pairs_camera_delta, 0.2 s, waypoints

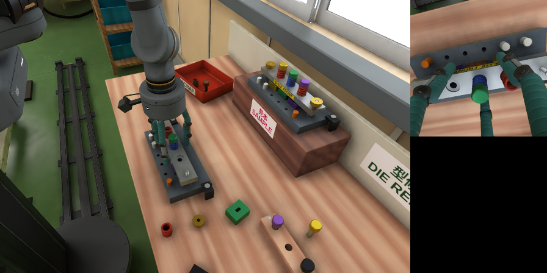R -96 28 701, 0 71 71, -80 -42 42, 79. Base. Camera 580, 1 -71 -70

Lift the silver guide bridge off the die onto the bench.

position x=+0 y=+1 z=+1 rotation rx=+0.0 ry=+0.1 rz=-0.1 grip=-30 | base forward=+0 left=+0 turn_left=+0.0
